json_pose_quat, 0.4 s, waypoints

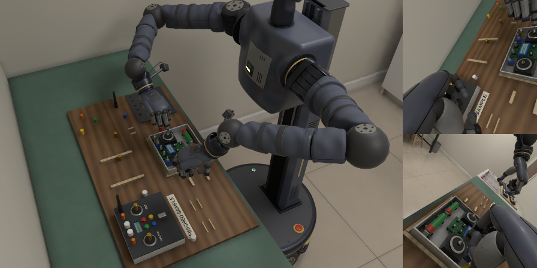R 426 -63 81, -5 24 -97, -19 95 24, 0, tips 21 44 85, 18 50 125, 6 43 77, -10 40 66, -23 38 59. L 455 215 138, 0 0 -100, -81 59 0, 15, tips 17 -25 106, 17 -68 108, 6 -44 74, -10 -40 66, -21 -39 60. Base. Camera 764 894 1018, -32 -64 -69, -90 44 1
{"right": {"position": [0.426, -0.063, 0.081], "rotation": [0.012, 0.096, -0.988, -0.120], "gripper": 0.000, "thumb": [0.021, 0.044, 0.085], "index": [0.018, 0.050, 0.125], "middle": [0.006, 0.043, 0.077], "ring": [-0.010, 0.040, 0.066], "little": [-0.023, 0.038, 0.059]}, "left": {"position": [0.455, 0.215, 0.138], "rotation": [0.002, -0.453, 0.891, 0.001], "gripper": 0.015, "thumb": [0.017, -0.025, 0.106], "index": [0.017, -0.068, 0.108], "middle": [0.006, -0.044, 0.074], "ring": [-0.010, -0.040, 0.066], "little": [-0.021, -0.039, 0.060]}, "base": [0.000, 0.000, 0.000]}

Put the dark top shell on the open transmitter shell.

{"right": {"gripper": 0.096, "thumb": [0.015, -0.010, 0.124], "index": [0.021, 0.102, 0.125], "middle": [0.006, 0.103, 0.125], "little": [-0.022, 0.039, 0.059]}, "left": {"index": [0.017, -0.067, 0.108]}}
